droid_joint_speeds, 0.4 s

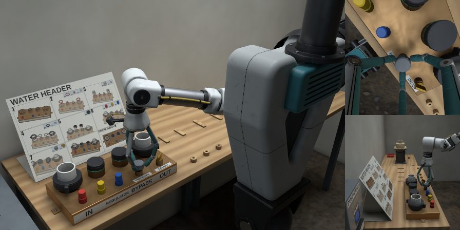R joints 45 22 -63 103 50 -104 128, 520 -39 89, 0 0 -100, 47 -88 0, 37, tips 0 -24 199, 21 13 200, -22 13 199. Torso joints 500. Base. Camera -284 510 787, 67 -58 -47, -65 -76 1

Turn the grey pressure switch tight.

[0.28, 0.14, -0.37, 0.03, 0.24, 0.26, -1.99, 0.76, 0.000, -0.006, 0.003, 0.005, 0.002, 0.000, -0.003, 0.001, 0.000, 0.003, 0.000, 0.000, 0.000]
